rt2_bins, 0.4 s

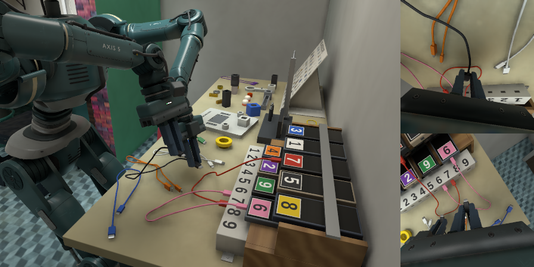R 465 -173 167, 36 -13 -93, -33 -94 1, 11. L 464 -45 58, 34 -16 -93, 43 90 0, 15. Base. Camera 701 -718 503, -28 85 -45, 95 31 1

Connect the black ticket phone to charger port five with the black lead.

0 201 132 129 127 123 165 254 139 107 132 124 120 174 254 128 128 128
